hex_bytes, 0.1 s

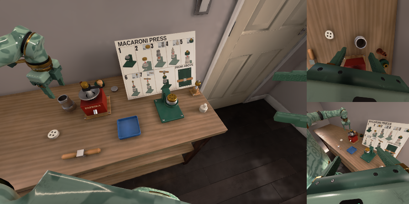R 276 199 178, -83 34 44, 44 -9 89, 110. L -422 388 378, -19 98 2, 7 0 100, 68. Base. Camera 1382, 0 78 62, 100 0 0

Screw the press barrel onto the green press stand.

80080080080080080000082581987E81681A78E614800800800
